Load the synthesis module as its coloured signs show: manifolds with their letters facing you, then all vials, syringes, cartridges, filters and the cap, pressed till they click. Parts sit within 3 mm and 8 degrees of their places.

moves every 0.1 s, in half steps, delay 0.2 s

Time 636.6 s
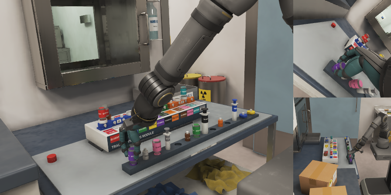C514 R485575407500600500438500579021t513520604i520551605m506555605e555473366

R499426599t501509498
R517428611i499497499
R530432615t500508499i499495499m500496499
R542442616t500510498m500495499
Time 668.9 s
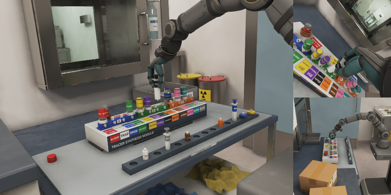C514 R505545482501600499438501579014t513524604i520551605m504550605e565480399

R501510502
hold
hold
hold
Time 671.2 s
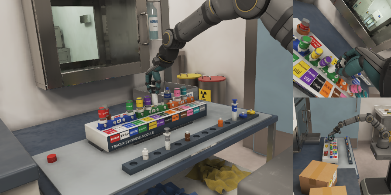C514 R503551484500600501438499579013t512524604i520549605m508550605e563483402

R500534500
hold
hold
hold
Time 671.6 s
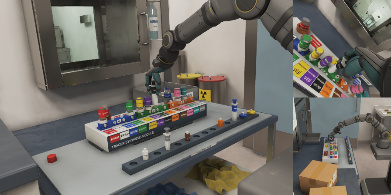C514 R503553484500600501439499579013t510524604i520549604m509550605e563484402

R500512497t502515496i499494498m497493497
R500500497t500500501i500499500m500499500
R500498500t500499500i500501500m501501500
Rt501499500i500502500m501502500
Rt501499499i500502500m501502500
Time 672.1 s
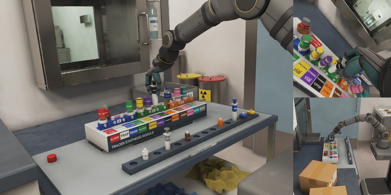C514 R503552484500600500438500579015t510522605i521550605m508551605e563483402

R500496500t501498500i500503500m500502500
R500482500t501492500i500509501m500511500
R500462500t502493500i500510500
R502434499t502497500i499508500m498507500
R502418499t501503500i499501500m497499500
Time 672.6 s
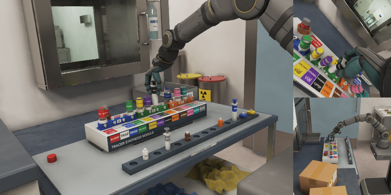C514 R503552484500600500438501579024t511519604i521554605m509556605e563483402

R502426490m497497500
R504450473
R508476441
R510490409
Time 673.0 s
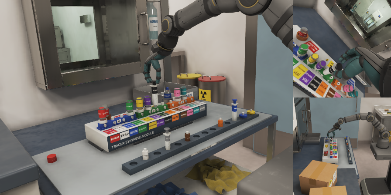C514 R503540483500600500438500579031t512517604i520560605m506561605e564481400

R512498383
R514504369
R515522368
R516542372
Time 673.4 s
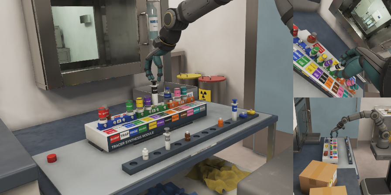C514 R504537470500600500438500579029t512519604i520560605m505560605e568473390

R514566382
R512580389
R511590395
R510590399
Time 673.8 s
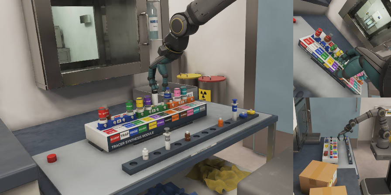C514 R507543448500600501438500579029t512519604i520560605m505560605e576466377

R509576414
R506558435
R505534462498500501500
hold
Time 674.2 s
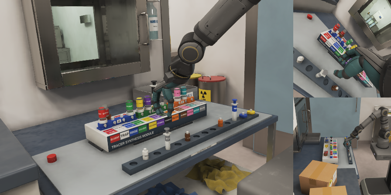C514 R509558430500600500438500579029t512519604i520560605m505560605e577465372

hold
hold
hold
R500500503
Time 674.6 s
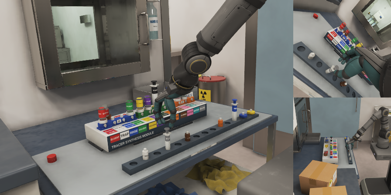C514 R510562425500600500438500579029t512519604i520560605m505560605e576465370

R500506503
R501530502
R501556502
R503572500
R501566502t500502500i500498500m500497500
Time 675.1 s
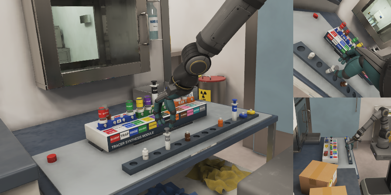C514 R510563426500600500438500579029t512519604i520560605m505560605e575465371

R501544502t500504500i500496500m500495500
R500522503i500496500m500495500
Rt500504500i500496500m500495500
Rt500504500i500496500m500495500
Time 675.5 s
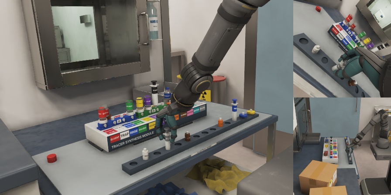C514 R510574426500600500438500579025t512520604i520558605m505557605e562470366

Rt500504500i500495500m500495500
Rt500504500i500495500m500495500
Rt500504500i500495500m500495500
Rt500504500i500495500m500495500
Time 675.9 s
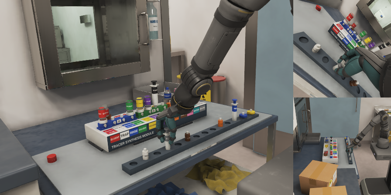C514 R510575426500600500438500579014t513525604i520553605m505551605e560470365

Rt500499500i500495500m500500499
Ri500495500
Rt500505499i500499500m500497499
Rt501512497i499498498m500494498
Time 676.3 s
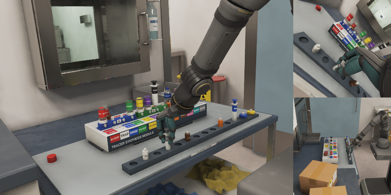C514 R510575426500600500438500579009t513526605i520547606m506548606e560470365

Rt501514496i499497498m499493498
Ri499496498
Rm499493497
R501500502t501511497i499495498
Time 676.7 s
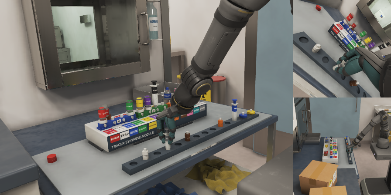C514 R510575426500600500438500579007t513528604i520546605m506548606e560470365

hold
hold
R501484502
R500466503499500498500
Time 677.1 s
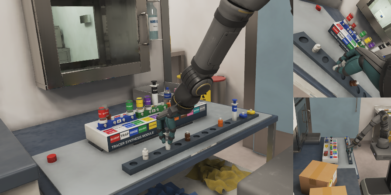C514 R510575426500600500438500579006t513528604i520546605m505548606e560470365

R496434508
R493408516500500500500
R492394538
R493394560
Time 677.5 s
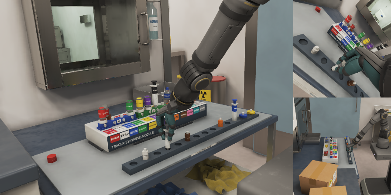C514 R510571426501600499438501579006t513528605i520546605m505548606e568467370

R506416589t499510497i499496499m500492497
R524440610
R543468620
R556486625
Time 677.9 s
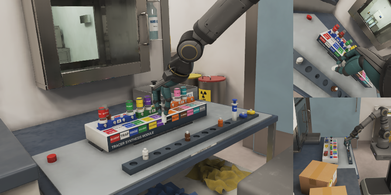C514 R509553435500600500438501579006t513528605i520546605m505548606e578465374

R565496623t500512496m499492495
R573500619t500514496i499495498m499491495
R574500618503500500500t500515495m499490495e504520559
R576500616t500514495
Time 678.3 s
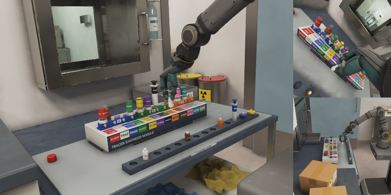C514 R517549455500600499438501579006t513528605i520546605m505547606e578467382

R574500618
R574500618t500515495i498495498
R570500619m500490495
R564500621
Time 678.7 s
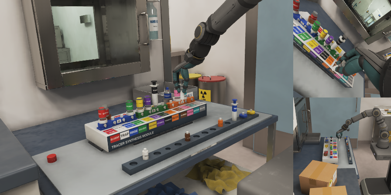C514 R529549476500600500438500579005t513528604i520545605m505547606e579471393

R550500623
R535500624
R513500606
R495500579
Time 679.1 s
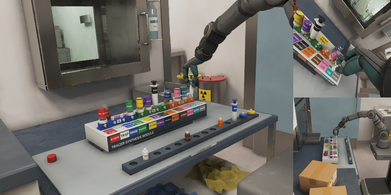C514 R540549497500600499438501579005t513528605i520545605m505547606e581480407

R487502544
R491508520t499514495
R498512507t499510497i499497499m500492496
R498510501
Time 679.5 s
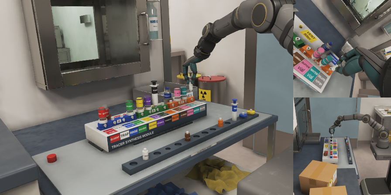C514 R541550512500600499438501579006t513528605i520545605m505547606e579493418

R500506500
hold
hold
hold
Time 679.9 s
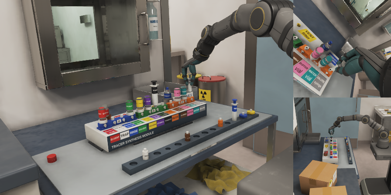C514 R540552513500600500438500579006t513528605i520546605m506547606e579495419

hold
hold
R499498498
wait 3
R498504501
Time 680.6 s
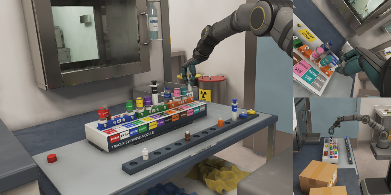C514 R540552512500600500438500579006t513528605i519546605m506547606e579494419

R498510501
R498514501
R498516501
R499516498i500498499m499491495
R499516498
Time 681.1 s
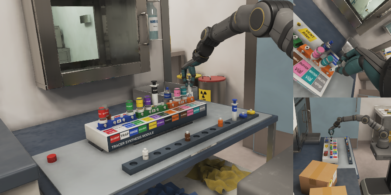C514 R540553513500600500438500579006t513528605i520546605m506547606e579495419

R499512498
hold
Rt499511496
Rt499513496i499497499m499490495
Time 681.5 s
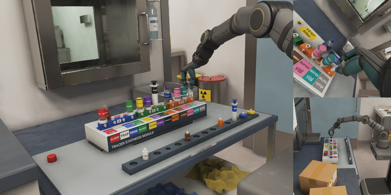C514 R540556512500600500438500579006t513528605i520545605m506547605e579495419

Rt500515495m499489495
Rt500518493i499495498m498488493
R500504500t502525489i498492496m498484491
R501506502t502526489i498491497
R501508502i498492497m501483491
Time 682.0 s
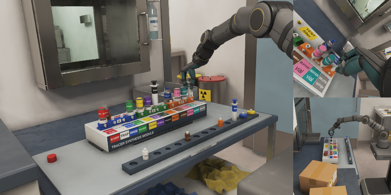C514 R540556512500600500438500579006t513528604i520545605m505547605e579495419

R501512502m500483490
R500520500499500498500
R500526500
R499530498
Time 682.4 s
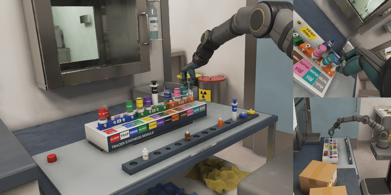C514 R540556513500600501438500579004t513529604i520544605m504547605e579495419

R500534500
Rt502526488i497490495m499486493
hold
hold
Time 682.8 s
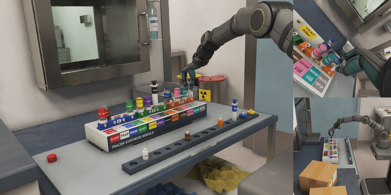C514 R540556513500600502438499579004t514529604i520544605m505547605e578496419

R500514500t501520492i498493497m499489495
R502502499t500507498i499497499m499496499
R500498500t500499500i500501500m499500500
Rt500499500i500501500m500501500
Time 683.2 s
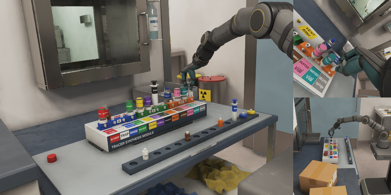C514 R540556513500600501438499579005t514529604i520544604m506548605e578496420

R500500500t500499500i500502500m500502500
R500498500t500499500i500502500m500503500
R500484500t500495500i500508500m500506500
R500464500t499490499i501514500m500511499
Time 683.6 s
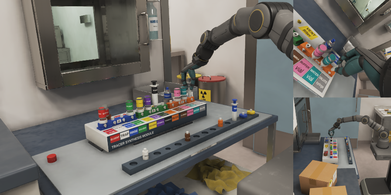C514 R540556512501600500438500579010t514526605i520546605m506550605e578496419

R500438500t499493500i500511501m500508500
R503422497t499500500i500503501m500501500
R511430491t500499500i500503500m500502500
R522454479i500502500
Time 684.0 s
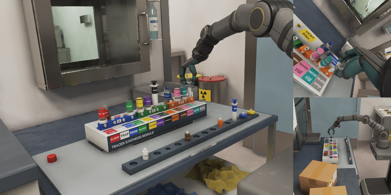C514 R540550513501600500438500579028t513518604i520559605m506559605e578495419

R547478456
R567492434
R588498414
R594502407
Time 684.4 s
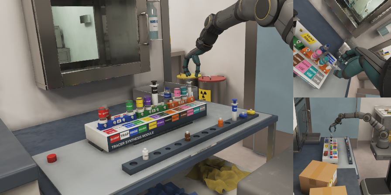C514 R545542508501600500438500579030t513518604i520560605m506560605e580489415

R596516405
R592534408
R585560414
R578576422
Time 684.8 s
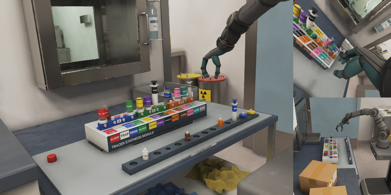C514 R561543492500600501438500579030t513518604i520560605m506561605e589474401

R563576438
R547560456
R526536476
R512518490
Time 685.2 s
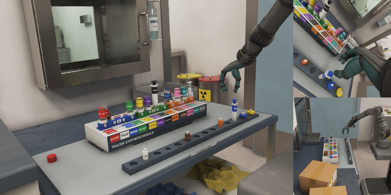C514 R573555480500600500438500579030t513518604i520560605m506561605e595470393

hold
hold
hold
R497530500
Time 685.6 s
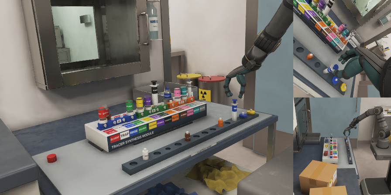C514 R576558478500600500438500579030t513518604i520560605m506561605e597469393

R497558500498500501500
R497578500
R500572500t500502500i500497500m500498500
R500548500t500505500i500495500m500496500
R500526500i500494500m500496500
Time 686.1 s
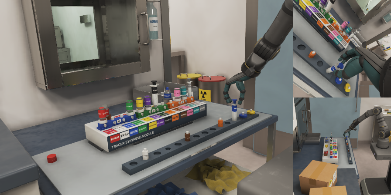C514 R576566477500600499438501578030t513518604i520560605m506561605e599472397

Rt500504500i500494500m500496500
Rt500503500i500494500m500496500
Rt500503500i500494500m500496500
Rt500503500i500494499m500496500
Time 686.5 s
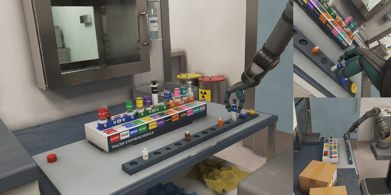C514 R576572477500600499438500578020t513523604i520554606m506556605e601474400

Rt500503500i500494499m500495500
Rt500504500i500495500m500495500
Rt500499500m500497500
Rt500505498i499499499m499499499
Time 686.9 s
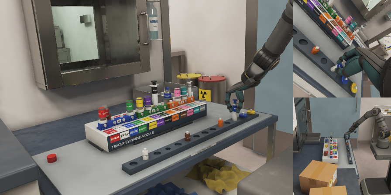C514 R576572477500600499438500579011t513525604i521547605m506551605e601474400

Rt501512497i498497498m499497498
R500496500t501516495i498496497m499495497
R500484500m500494497
R498464501i499493498m500492497
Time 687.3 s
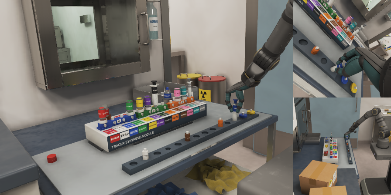C514 R576572477500600499438500579009t513526604i520546605m505550605e601474400

R493432498i499493498
R482404491
R459390479
R436396467
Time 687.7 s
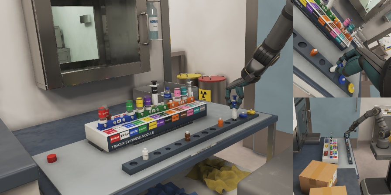C514 R575567477500600499438500579007t513528604i520545605m505550605e599472397

R412420459
R394446453
R382472455
R373488457
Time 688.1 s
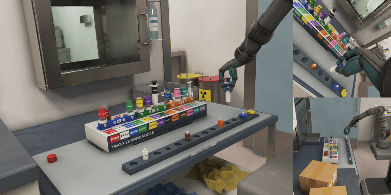C514 R566549472500600500438500579007t513528604i520545605m505550605e593466385

R370498462
R368500466
R369500473
R367500478
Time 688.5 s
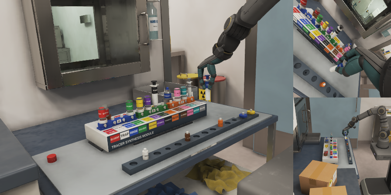C514 R545546465500600499438501579007t513528604i520545605m505550605e588465380

R367500483
R365500487
R366500492t499512496m500492496
R366500494
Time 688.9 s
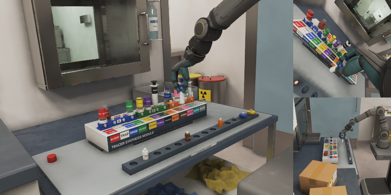C514 R523546460501600499438501578007t513528604i520545605m505550605e582466383

R367500499
R366500502
R369500505
R377498506
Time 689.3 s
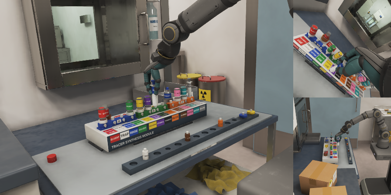C514 R499546459501600499438501579007t512528604i520545605m506551605e570471389

R403498508
R433500506
R464506504
R486512501
